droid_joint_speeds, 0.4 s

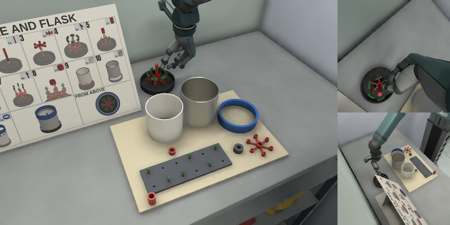R joints -6 82 43 53 101, 738 97 55, 9 60 -79, -5 -79 -61, 5, tips 20 21 125, 20 42 116, 6 40 63. Torso joints 817. Base. Camera 131 447 573, 61 -34 -72, -50 -87 -1

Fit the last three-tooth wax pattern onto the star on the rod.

[0.01, 0.04, -0.07, 0.02, -0.12, 0.96, 0.000, 0.000, 0.000, 0.000, -0.005, -0.005, 0.000, 0.000, 0.000, 0.000, 0.000, 0.000, 0.000]
